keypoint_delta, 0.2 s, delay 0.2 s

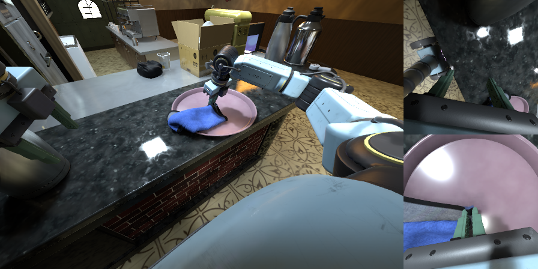R 48 349 561, -16 95 28, 73 -8 68, 8. L -283 203 186, -5 98 18, -8 -18 98, 71. Camera 1397, 0 71 70, 100 0 0

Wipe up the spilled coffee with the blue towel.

R575497497530497530528493517 L500500500
